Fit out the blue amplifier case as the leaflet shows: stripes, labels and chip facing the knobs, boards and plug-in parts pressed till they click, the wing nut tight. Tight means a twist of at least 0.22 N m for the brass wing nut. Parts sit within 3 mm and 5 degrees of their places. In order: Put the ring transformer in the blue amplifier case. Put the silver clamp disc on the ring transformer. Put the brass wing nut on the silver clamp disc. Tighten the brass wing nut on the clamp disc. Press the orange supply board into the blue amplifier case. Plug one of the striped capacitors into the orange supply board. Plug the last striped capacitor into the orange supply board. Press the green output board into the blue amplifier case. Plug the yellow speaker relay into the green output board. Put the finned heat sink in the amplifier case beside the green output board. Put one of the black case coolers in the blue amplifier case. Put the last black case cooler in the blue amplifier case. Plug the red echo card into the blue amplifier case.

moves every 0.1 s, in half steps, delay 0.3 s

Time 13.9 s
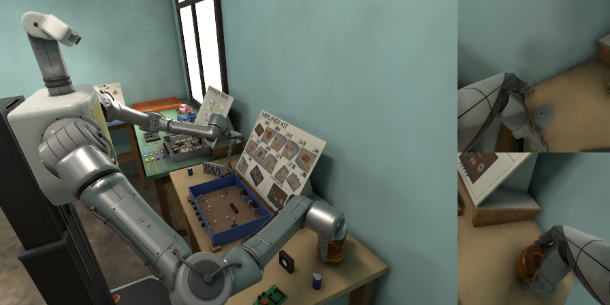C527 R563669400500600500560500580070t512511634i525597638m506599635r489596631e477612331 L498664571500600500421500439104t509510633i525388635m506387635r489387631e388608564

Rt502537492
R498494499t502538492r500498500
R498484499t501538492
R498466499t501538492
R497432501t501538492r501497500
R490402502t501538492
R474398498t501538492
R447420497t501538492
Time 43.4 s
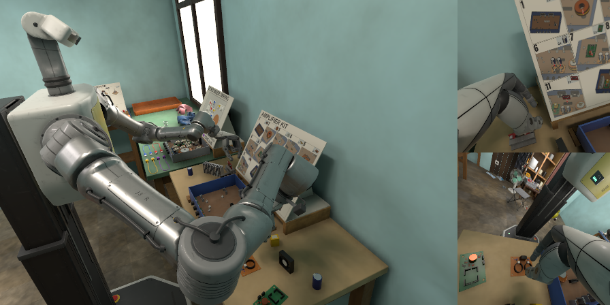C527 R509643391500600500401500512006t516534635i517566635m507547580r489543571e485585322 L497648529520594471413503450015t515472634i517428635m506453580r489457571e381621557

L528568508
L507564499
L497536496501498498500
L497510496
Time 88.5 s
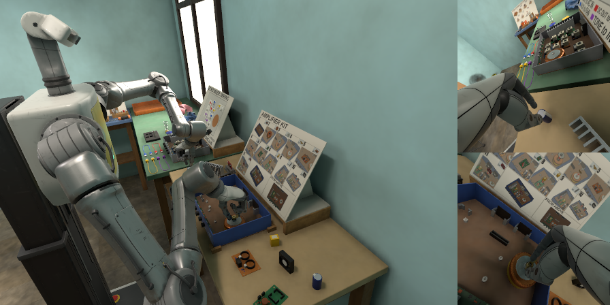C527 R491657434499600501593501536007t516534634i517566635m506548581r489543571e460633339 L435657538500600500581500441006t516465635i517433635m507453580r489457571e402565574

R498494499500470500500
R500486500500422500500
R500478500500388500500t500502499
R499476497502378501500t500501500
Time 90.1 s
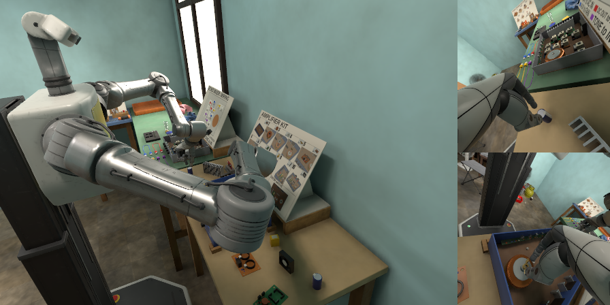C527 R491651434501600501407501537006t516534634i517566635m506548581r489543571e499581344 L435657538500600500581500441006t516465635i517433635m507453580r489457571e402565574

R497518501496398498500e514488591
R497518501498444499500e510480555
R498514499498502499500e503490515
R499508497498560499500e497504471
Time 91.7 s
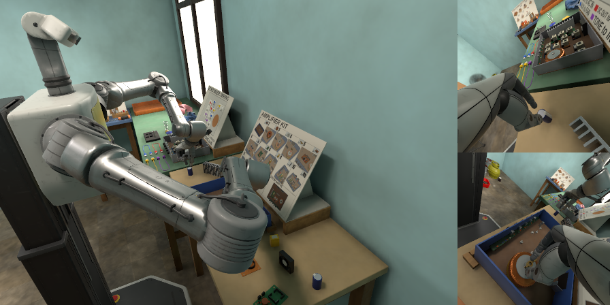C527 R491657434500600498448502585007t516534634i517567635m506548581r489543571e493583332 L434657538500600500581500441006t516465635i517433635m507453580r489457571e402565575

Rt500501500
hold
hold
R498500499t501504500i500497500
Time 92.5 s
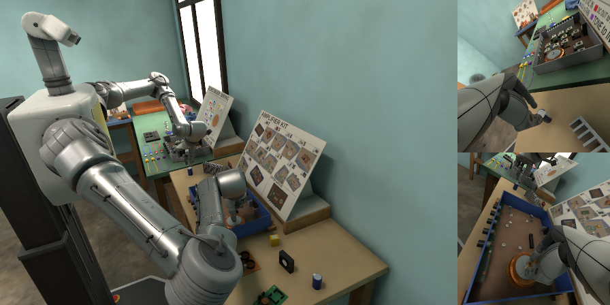C527 R491657434500600500506500600007t516534635i517566636m506548581r489543571e481595322 L435657538500600500581500441006t516465635i517433635m507453580r489457571e402565575

R498502499500504500500t503527489i505475489m500500496r500500497
R498500499500530500500t505536483i507467483
R498498499500558500500t504535484m500500497r500500497
R498498499501572498500t504534484m500500497r500500497
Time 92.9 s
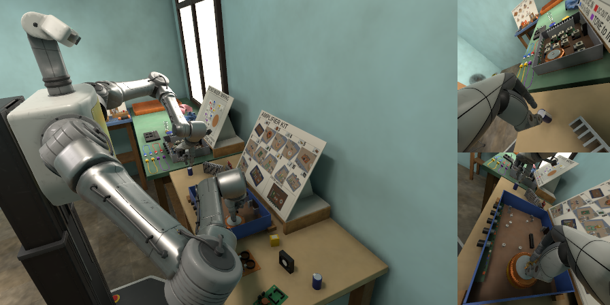C527 R491657434500600500506500600002t516536635i517563636m506547580r489543571e481595322 L435657538500600500581500441006t516465635i517433635m507453580r489457571e402565575

R498498499501576498500t504534484m500500497r500500497
R498498499501576498500t504534484m500500497r500500497
R497498501498576499500t504534484m500500497r500501497
R497498501498576499500t504534484m500500497r500501497
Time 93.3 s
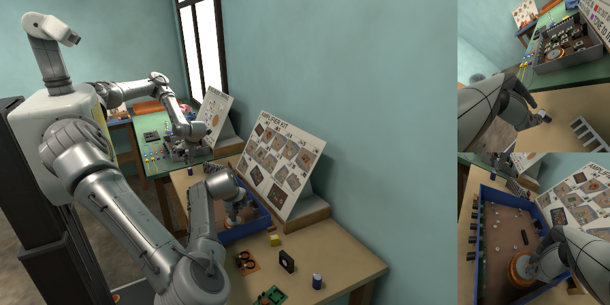C527 R491657434499600500538500592000t516538634i517562635m506548576r489543567e474607322 L435657538500600500581500441006t516465635i517433635m507453580r489457571e402565575

R497498501499576497500t504534484m500500497r500501497
R497498501499576497500t504534484m500500497r500501498
R497498501498574499500t504534484m500500497e472560587
R497498501500562500500t504534484m500501497r500502499
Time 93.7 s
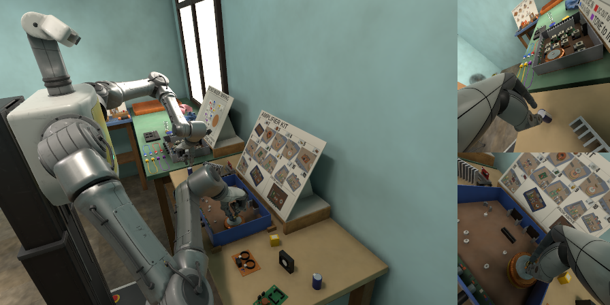C527 R491657434499600500581501559000t516538634i517561635m507548572r489544563e465625332 L435657538500600500581500441006t516465635i517433635m507453580r489457571e402565575

R497498501498550499500t504534484
R498498504501542498500t504536483i506468484e463542571
R498498504500536500500t504536483e411566589
R497498501498522499500t505536483i506469484e419552573
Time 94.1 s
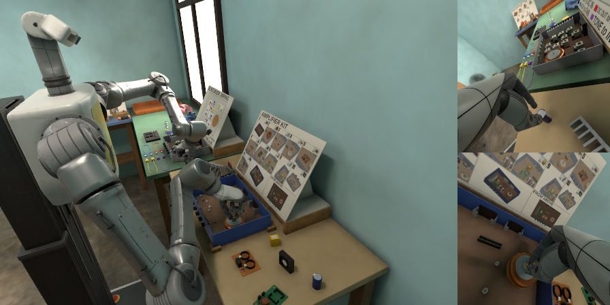C527 R491657433500600501599500513001t516538634i518561635m507548568r489545561e458637347 L435657538500600500581500441006t516465635i517433635m507453580r489457571e402565574

R497500501498510499500t505537483
Rt505537483i506468483
Rt505537483
R498498504500510500500t505537483e474514532
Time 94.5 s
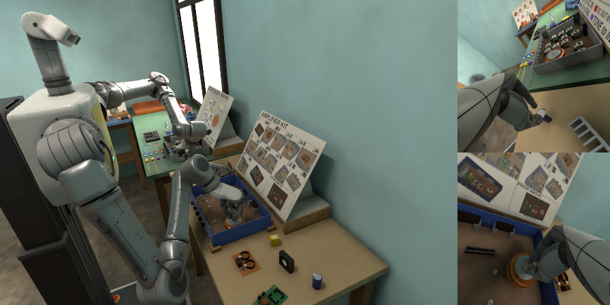C527 R491657433500600500599501490001t516537634i518561635m507549567r489547560e445648361 L435657538500600500581500441006t516465635i517433635m507453580r489457571e402565574

R498498504501534498500t505537483e408538599
R497498501501552498500t505538483i506469484e374538642
R495500502498540499500t505539482e411518609
R496500503498518499500t505539482
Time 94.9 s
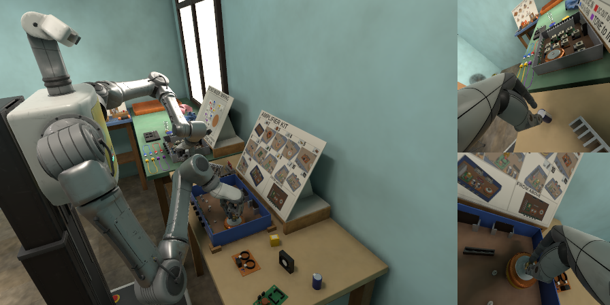C527 R491657433500600500599500487001t516537635i518560635m507549567r489547560e442649364 L435657538500600500581500441006t516465635i517433635m507453580r489457571e402565574

Rt505538482i506468483
Rt505538482
R499500502500504500500t504531487i504474487
R499498502t501512496i501489496
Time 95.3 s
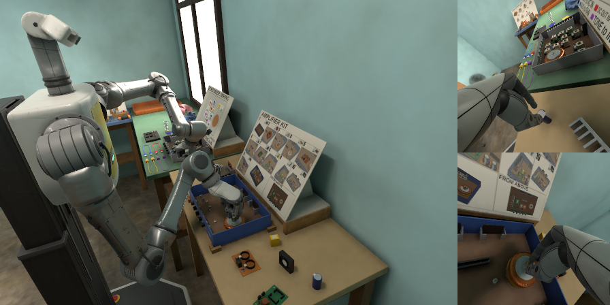C527 R491657433500600500593500464001t516537635i518561635m507549567r489547560e425654383 L434657538500600500581500441006t516465635i517433635m507453580r489457571e402565574

Rt500499500i499500500
Ri499500500
Ri500501500
Rt500500499
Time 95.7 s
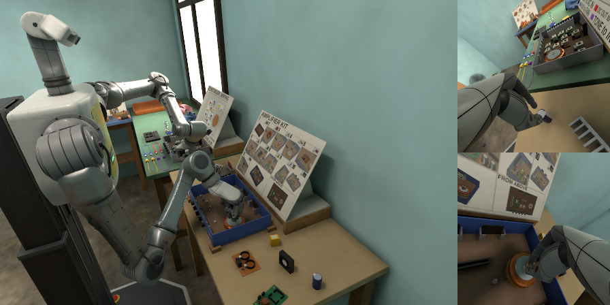C527 R491657433500600500593500463001t516537635i519561636m507549567r489547560e425654383 L434657538500600500581500441006t516465635i517433635m507453580r489457571e402565574

Rt500498500i499503500
Rt499495499i498507499m500500502r500499503
Rt499492499i497512499m500497505r500498506
R498498499t498489499i497516499m500496506r500497507
Rt498487499i498516500m500499505r500498507
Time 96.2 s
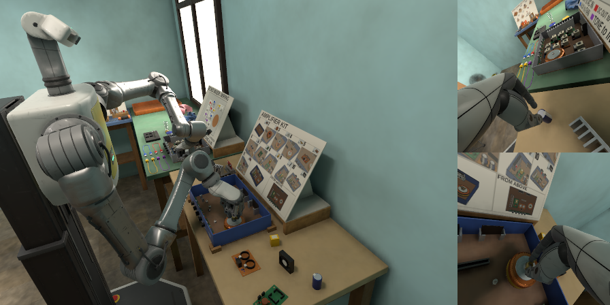C527 R491657433500600500593500463005t516534635i519563636m507549567r489547560e425654383 L434657538500600500581500441006t516465635i517433635m507453580r489457571e402565574

R499490497t499492500i500509501m500500504e495500513
R499482497500498500500t500497500i501503501m500501506r500500503e492500520
R500470487500488500500e500500504
R500462473500472500500i500499500m500501504
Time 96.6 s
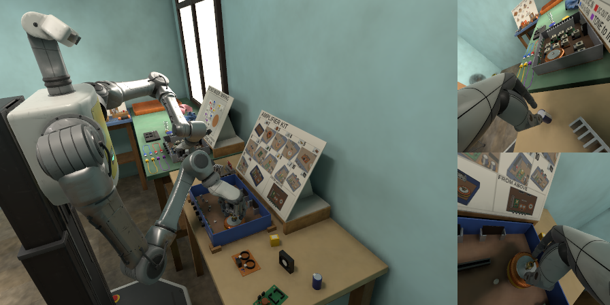C527 R491657434500600500593500463024t514522634i515579635m507546574r489543568e425654384 L434657538500600500581500441006t516465635i517433635m507453580r489457571e402565575

R502470461500444500500i500499500
R503486456500420500500
R504496450500410500500e516490362
R504498445502408501500e519478347
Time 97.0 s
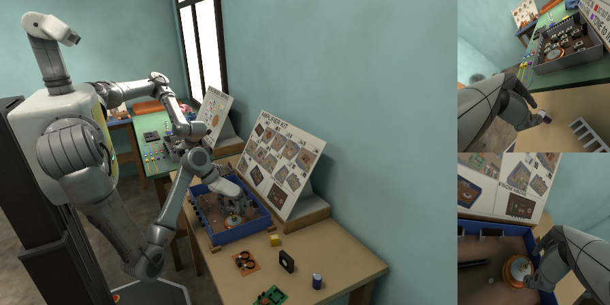C527 R491651431500600500596500472029t513519634i516582635m507547579r489543571e425654384 L434657538500600500581500441006t516465635i517433635m507453580r489457571e402565575

R502498445502406501500
R502498445503404499500
R500498444504406500500
R501498442504406502500
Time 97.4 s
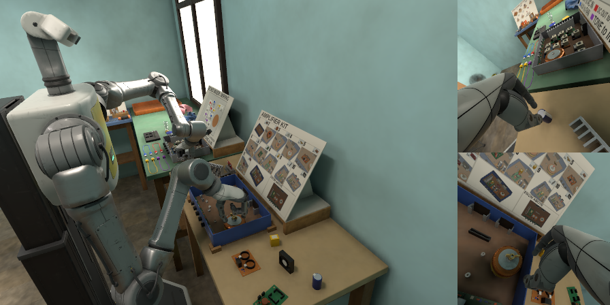C527 R492650422500600499595501533029t513519634i516582635m507547580r489543571e428652357 L434657538500600500581500441006t516465635i517433635m507453580r489457571e402565574

R503498443504406502500e547408380
R505498444504408502500e553406403
R505500448501408503500e559410430
R503502452501408503500e563420456
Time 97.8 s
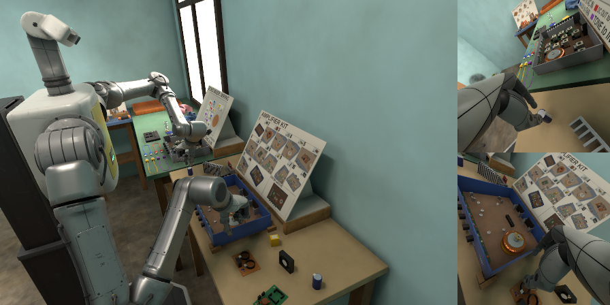C527 R492650410501600499552501586029t513519634i516582635m507547580r489543571e434638326 L434657538500600500581500441006t516465635i517433635m507453580r489457571e402565574

R503514456501422503500
R503528463501442503500
R501546476501468503500
R499558488
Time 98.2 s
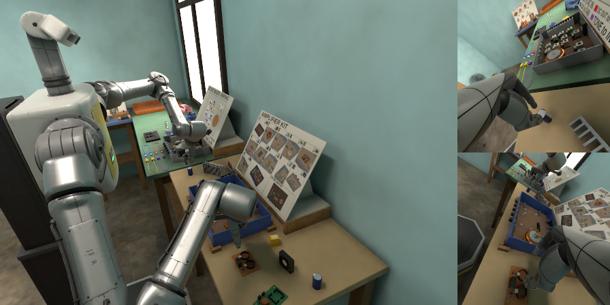C527 R493650400501600499486501599029t513519634i516582635m507547580r489543571e446620310 L435657538500600500581500441006t516465635i517433635m507453580r489457571e402565574

R497544496
hold
hold
hold
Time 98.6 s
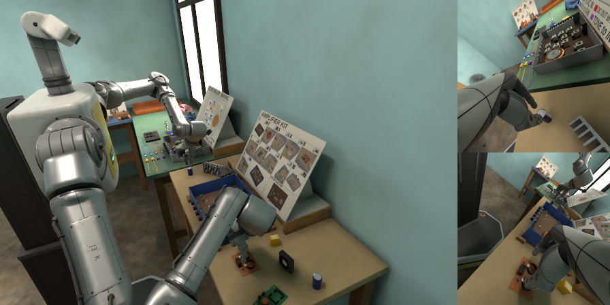C527 R493659394500600500460500592029t513519634i516582635m507547580r489543571e448617309 L435657538500600500581500441006t516465635i517433635m507453580r489457571e402565574

R499518497t500502501i500497500
R499536497t501504501i500495500
R498534499i500495500
R497520501501502498500t501505500i500495500
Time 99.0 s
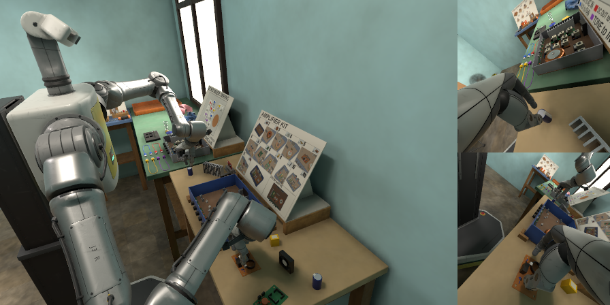C527 R493662394500600500460500592029t513519634i516582635m507547580r489543571e447618309 L435657538500600500581500441006t516465635i517433635m507453580r489457571e402565574

R498508499t501505500i500495500
R498502499t501505500i500495500
Rt501505500i500495500
Rt501505500i500495500
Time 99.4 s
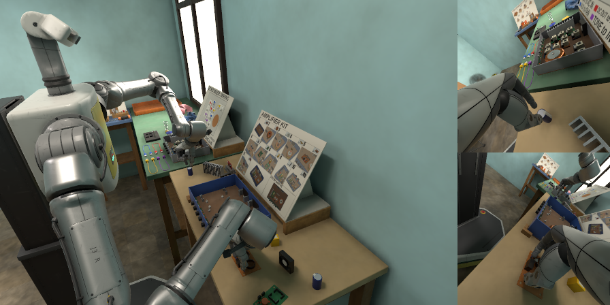C527 R493668394500600500461500592022t514524635i517577636m507547580r489543571e446620310 L435657538500600500581500441006t516465635i517433635m507453580r489457571e402565574

Rt501505500i500495500
Rt501505500i500494500
Rt501505500i500494500
Rt500505498i500494498
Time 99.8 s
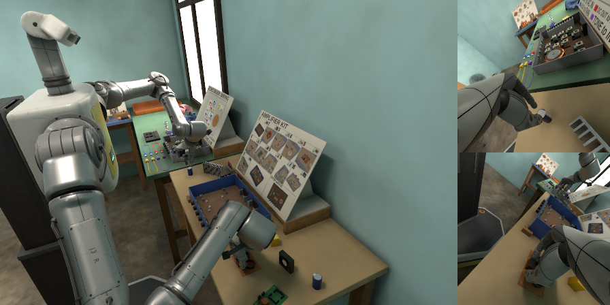C527 R493669394500600500461500592013t515530635i517571636m507547580r489543571e445620310 L435657538500600500581500441006t516465635i517433635m507453580r489457571e402565574

Rt501516495i502484494m500500497r500500498
Rt503526490i505475489r500500497
Rt503529489i505474489m500500496r500500497
R497496501t503529489i504473489m500500497r500500497
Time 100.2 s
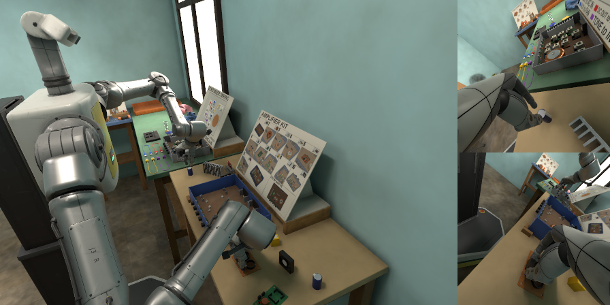C527 R493669394500600500461500592008t516533635i516567636m507547580r489543571e445620310 L435657538500600500581500441006t516465635i517433635m507453580r489457571e402565574

R497486501t503528489i503473488m500500497r500500497
R498472499t503528489m500500497r500500497
R500444500t503528489m500500497r500501497e518486496
R498420504t503528489m500500497r500501497e525478495
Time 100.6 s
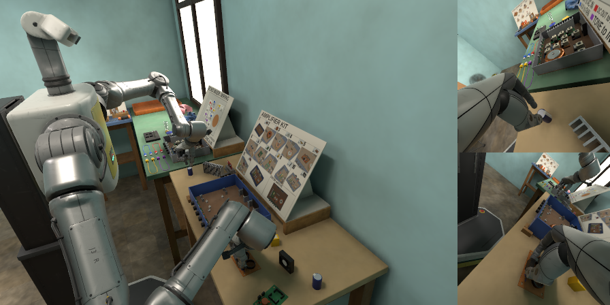C527 R493669394500600500461500592006t516534634i517566635m507547576r489543567e445620310 L435657538500600500581500441006t516465635i517433635m507453580r489457571e402565574

R489416521t503528489m500500497r500501497e533480501
R480426543t503528489m500500497e537490515
R467454571t503528489m500500497r500501498e539514538
R458480593t503528489m500501497e536532560
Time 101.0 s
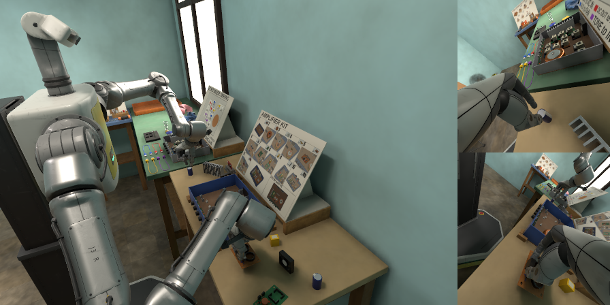C527 R493658394501600500461500592006t516534634i517566635m507548573r489544563e448617309 L435657538500600500581500441006t516465635i517433635m507453580r489457571e402565574

R453496604t503528489r500502499e534544572
R453498604500500500500t503528489e531546579
R451498603t503528489e527546586
R453498604t502528489e524542592
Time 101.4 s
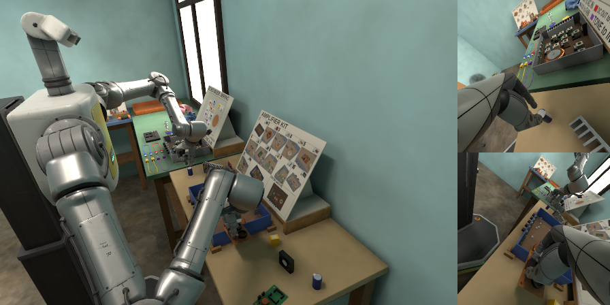C527 R488648408500600500461500592006t516534634i517566635m507548569r489545561e455619315 L435657538500600500581500441006t516465635i517433635m507453580r489457571e402565574

R453498604t502528489e522540595
R453500602t502528489e515538596
R457516590t502528489e503536585
R465534572t502528489e489532564
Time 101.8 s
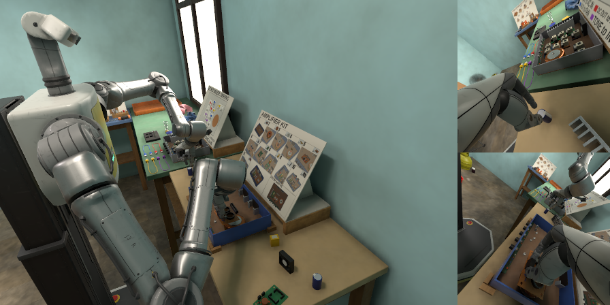C527 R478648430500600499461501592007t516534634i517566635m507549568r489547560e461628333 L435657538500600500581500441006t516465635i517433635m507453580r489457571e402565574

R479556541t502528489e474528532
R491564513t502528489
R498546499t502528489
Rt502528489
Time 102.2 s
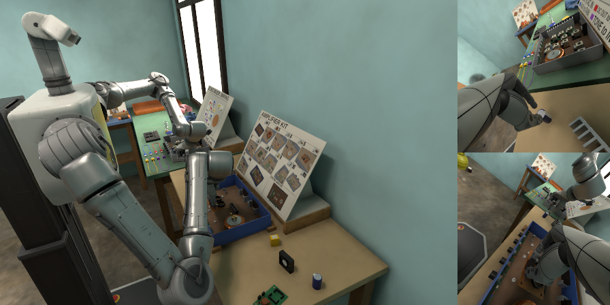C527 R470652450500600499461501592007t516534634i517566635m507549568r489547560e463635351 L435657538500600500581500441006t516465635i517433635m507453580r489457571e402565574

Rt502528489
R499500497t502528489
Rt502528489
Rt502528489
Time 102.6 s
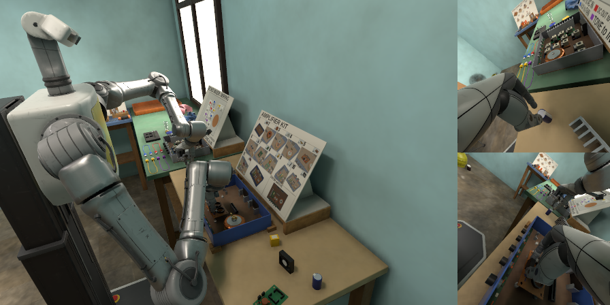C527 R469661452500600500461500592007t516534634i517566635m507549568r489547560e459638351 L434657538500600500581500441006t516465635i517433635m507453580r489457571e402565574

Rt502528489
R500500496t502528489
Rt502528489
Rt502528489
R498498499t502528489
Rt502528489
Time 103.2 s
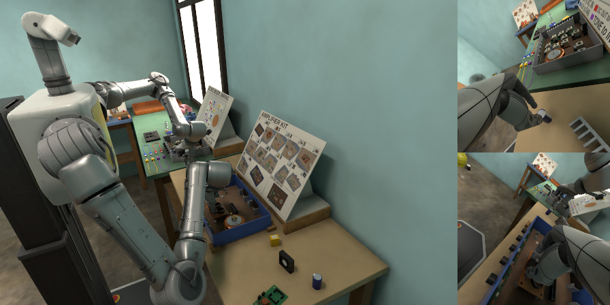C527 R469661451500600500461500592007t516534634i517566635m507549568r489547560e458638351 L434657538500600500581500441006t516465635i517433635m507453580r489457571e402565575

Rt502528489 Lt500502500i500498501m500500501
Rt502528489 Lt498511502i500487503m499499510
Rt502528489 Lt496526502i503472503m498485537
Rt502528489 Lt494536500i507466500m499461550
Rt502528489 Lt495533496i506471497m499439540
Rt502528489 Li506481496m502455517
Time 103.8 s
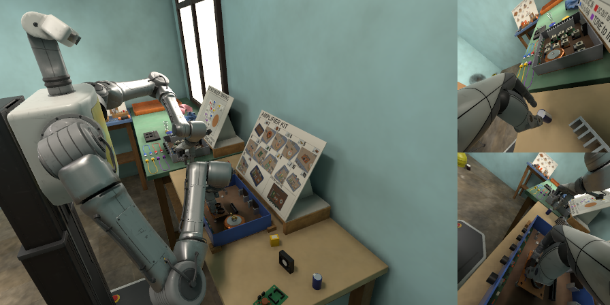C527 R469661451500600500461500592007t516534634i517566635m507549568r489547560e458638351 L435657538500600500581500441017t515472636i517425638m506453587r489457571e402565575

Rt502528489 Lm502473502
Rt502528489 Lm501489500
Rt502528489
Rt501528489 Lt501496501i500503501m500502500
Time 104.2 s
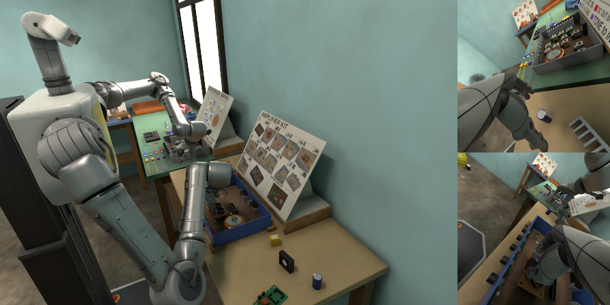C527 R469661451500600500461500592007t516534634i517566635m507549568r489547560e458638351 L435657538500600500581500441099t509508633i524389635m506396635r489457571e402565575

R498500499503502499500t501528489 Lt501492501i500508501m500508500
R497504501505504496500t501528489 Lt502489501i500510501m500511500
R497512501t501528489 Lt502489500i500511500m500511500
R498518499t501528489 Lt502490500i500510500m500511500
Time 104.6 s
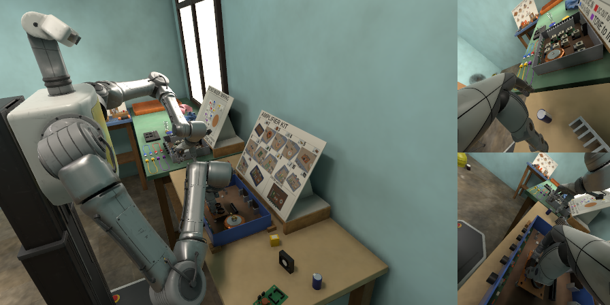C527 R469661451500600500461500592007t516534634i517566635m507549568r489547560e458638351 L435657538500600500581500441102t509508633i525389635m507390635r489457571e402565575

R498518499t501528489 Lt502490500i500510500m500511500
R498512499t501528489 Lt502490500i500510500m500511500
R498510499t501528489 Lt502489500i500511500m500511500
R499510497t501528489 Lt501496500i500509500m500505500
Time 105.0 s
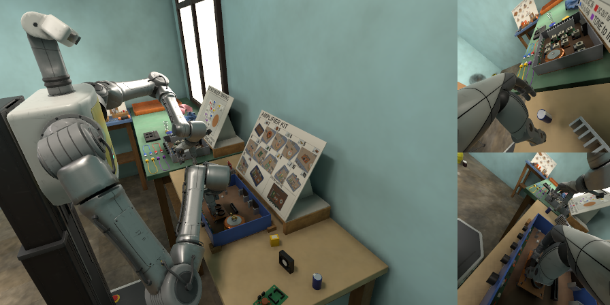C527 R469664452502600502463499593007t516534634i517566635m507549568r489547560e456639350 L434657538500600500581500441074t511494634i525404636m506404635r489457571e402565575

R499510497t501528489 Lt500497500i500504500m500504500
R498510499500500500500t501528489 Lt500501500m500501500
Rt501528489 Lt500490499i500505499m500506499r500500499
Rt501528490 Lt500499500i500501500m500501500r500499500
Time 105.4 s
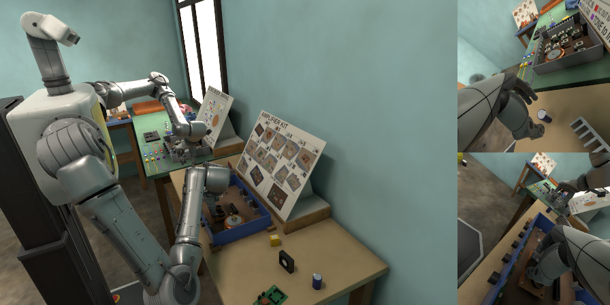C527 R469665452502600502463499593007t516534634i517566635m507549568r489547560e455640349 L434657538500600500581500441052t513484634i525416636m506415635r489457571e402565574

Rt501524492i504477491 Lt500497500i500502500m500502500r500499500
R499504497t500510497i502490497 L500516500500502500500t500502500r500500501
R499500497t500499500i500501500 L501538503500504500500t500497500i500504500m500504500
R498500499 L501542503t501496500i500505500m500505500
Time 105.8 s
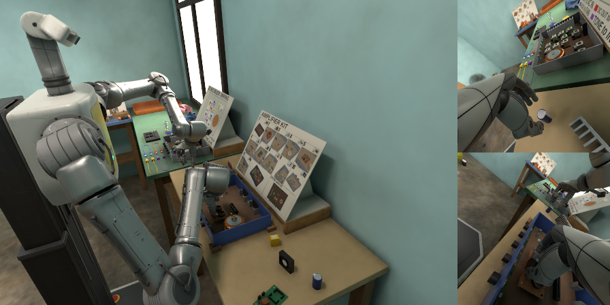C527 R469665452502600502463499593007t516534634i517565635m507549568r489547560e455640349 L434657538500600500581500441045t514479634i525419635m506419635r489456571e402565574

Rt500499500 L500528500i500505500m500505500
Ri500500499 L497512496t501497500i500505500m500505500
R499498497t500499500i500502500 Lt500497500i500505500m500505500
Rt499495500i499507500m500500502r500499502 Lt500497501i500505500m500505500
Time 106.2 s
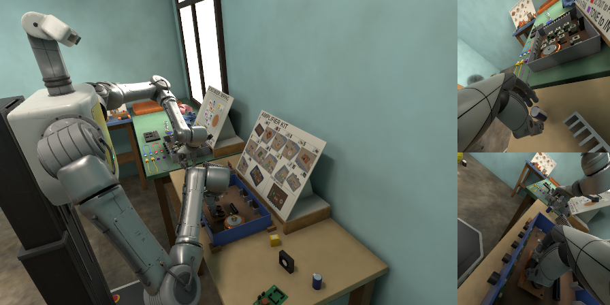C527 R469665452502600502463499593010t515531634i517567635m507549568r489547560e455640349 L435664539500600500580500440038t514477634i525423636m506423635r489457572e403569574

Rt499492500i500510501m500498504r500498506 Lt500497501i500505500m500505500
R498490499t499495500i499507500m500499508r500497507 Lt501496500i500505500m500505500
R498476499i500502500r500498507 Lt501494500i500506500m500505500
R502450496m500500507r500499505 Lt501494500i500506500m500505500
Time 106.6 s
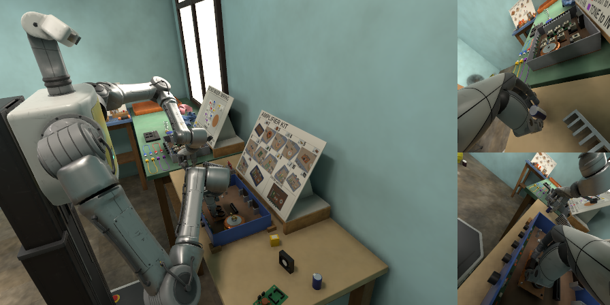C527 R469665452502600502463499593015t515528634i516572635m507549569r489546561e455640349 L435665538500600500580500440029t515474634i525429636m506429635r489457572e403570573

R506428492t500501500m500500502e531484510 Lt501495500i500506500m500505500
R526432471500504500500m500500502r500500502 Lt501493498i500504498m500503498r500500499
R551454445499508502500m500500502 Lt502481494i499509497m500508496r500500497
R572476427499512502500 Lt503470488i498513494m500512493
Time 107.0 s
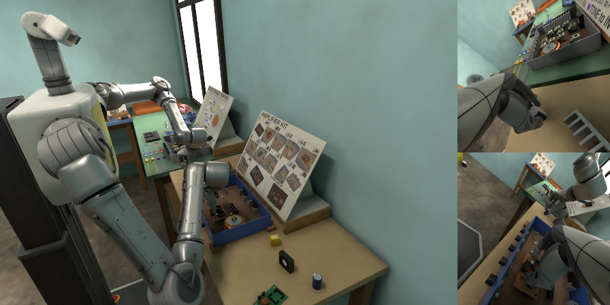C527 R469658451502600502463499593020t514525634i516576635m507547577r489544570e457638350 L435665538500600500580500440019t515470635i526434636m506434636r489457572e403570573

R580492420499512502500e503468434 Lt503469488i497515494m499514493r500500497
R581498418500512500500e497470437 L498488499t503469488i496517494m499515493r500500497
R578500419500512500500e498470443 L498476499t503470489r500500497
R578500419499514502500e500468448 L498450499t503470488r500500497
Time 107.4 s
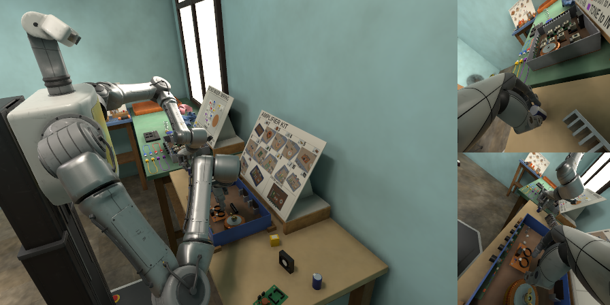C527 R481649440502600502469499595020t514525634i516576635m507547579r489544571e462632342 L435665538500600500580500440016t516467634i527435635m507435635r489456569e403570573

R580500420497514501500e502466454 L499424497t503470488i497517493r500499497
R580498420498512499500e502466461 L507414486500488500500t503470488r500499497
R578498419498512499500e502470465 L515424467499470502500t503470488r500499497
R581498418500512500500 L529450441499444502500t503470488r500499497
